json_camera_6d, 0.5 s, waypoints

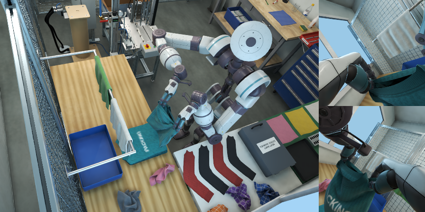R 34 -18 1576, -45 82 36, -31 24 -92, 2, tips 26 64 150, 29 88 154, 6 85 153. L 110 140 1487, -45 82 35, 31 -23 92, 0, tips 15 -46 153, 31 -62 154, 4 -63 156. Base. Camera 1669, 19 -54 -82
{"right": {"position": [0.034, -0.018, 1.576], "rotation": [0.837, 0.526, -0.150, -0.313, 0.236, -0.920], "gripper": 0.002, "thumb": [0.026, 0.064, 0.150], "index": [0.029, 0.088, 0.154], "middle": [0.006, 0.085, 0.153]}, "left": {"position": [0.110, 0.140, 1.487], "rotation": [-0.837, -0.525, 0.151, 0.310, -0.229, 0.923], "gripper": 0.000, "thumb": [0.015, -0.046, 0.153], "index": [0.031, -0.062, 0.154], "middle": [0.004, -0.063, 0.156]}, "base": [0.000, 0.000, 0.000]}

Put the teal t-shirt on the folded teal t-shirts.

{"right": {"position": [0.057, -0.005, 1.623], "rotation": [0.838, 0.525, -0.149, -0.312, 0.237, -0.920], "gripper": 0.000, "thumb": [0.026, 0.083, 0.139], "index": [0.030, 0.069, 0.149], "middle": [0.006, 0.080, 0.151]}, "left": {"position": [0.131, 0.155, 1.533], "rotation": [-0.834, -0.529, 0.156, 0.314, -0.224, 0.923], "gripper": 0.000, "thumb": [0.025, -0.079, 0.139], "index": [0.028, -0.043, 0.145], "middle": [0.007, -0.050, 0.148]}, "base": [0.001, 0.000, 0.000]}
